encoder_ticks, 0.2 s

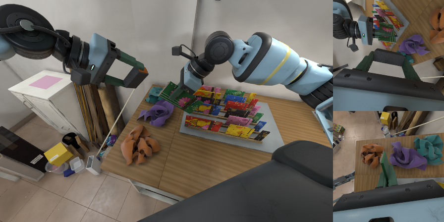R joints 109 55 -72 111 96 -70 -8, 519 -173 205, 23 50 -84, 90 -44 -2, 3. L joints 146 26 -112 95 -37 33 -147, 536 -44 307, 12 -78 -62, 26 62 -74, 74. Torso joints 402. Base. Camera 190 -27 506, 64 -23 -73, -34 -94 0
3294,2674,1226,3317,3136,1256,1955,3,3708,2346,777,3129,1631,2428,377,74,402,0,0,2048

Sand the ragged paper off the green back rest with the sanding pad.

3268,2666,1250,3343,3123,1329,1962,0,3709,2346,777,3130,1631,2428,377,64,402,0,0,2048
